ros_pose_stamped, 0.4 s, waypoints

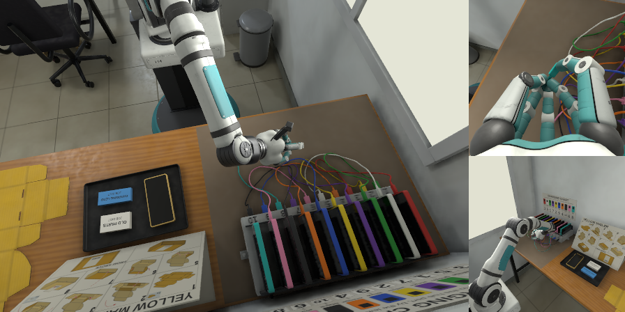R 623 341 895, -24 72 -65, 72 -33 -62, 2, tips 0 -11 147, 38 -14 147, 7 3 144, -2 8 151, -7 -3 151. Base. Camera 920 128 1599, -39 5 -92, 18 98 -2
pose: {position: {x: 0.6231, y: 0.3414, z: 0.8949}, orientation: {x: -0.812, y: -0.409, z: -0.061, w: 0.412}}
gripper: {position: 0.0024}
thumb: {thumb_x: 0.0000, thumb_y: -0.0111, thumb_z: 0.1469}
index: {index_x: 0.0381, index_y: -0.0139, index_z: 0.1466}
middle: {middle_x: 0.0072, middle_y: 0.0031, middle_z: 0.1442}
ring: {ring_x: -0.0023, ring_y: 0.0084, ring_z: 0.1508}
little: {little_x: -0.0066, little_y: -0.0031, little_z: 0.1506}
base: {forward: 0.0000, left: 0.0000, turn_left: 0.000}

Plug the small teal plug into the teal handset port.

pose: {position: {x: 0.6638, y: 0.3048, z: 0.9009}, orientation: {x: -0.826, y: -0.218, z: -0.078, w: 0.514}}
gripper: {position: 0.0000}
thumb: {thumb_x: 0.0000, thumb_y: -0.0032, thumb_z: 0.1429}
index: {index_x: 0.0298, index_y: -0.0103, index_z: 0.1443}
middle: {middle_x: 0.0018, middle_y: 0.0018, middle_z: 0.1421}
ring: {ring_x: 0.0059, ring_y: -0.0078, ring_z: 0.1427}
little: {little_x: 0.0094, little_y: 0.0029, little_z: 0.1426}
